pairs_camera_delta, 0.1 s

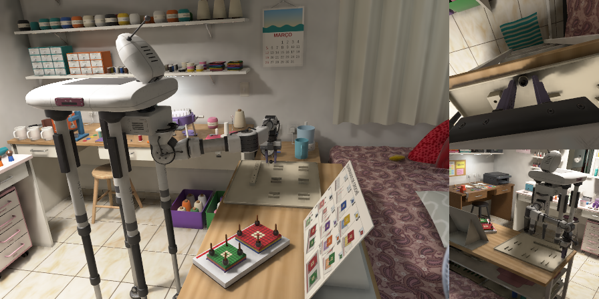R 257 62 1850, 6 94 34, 97 2 -23, 34. Base. Camera 723, -5 -94 -34

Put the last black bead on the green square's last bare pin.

position x=+0 y=+0 z=+0 grip=-20 | base forward=+0 left=+0 turn_left=+0.0
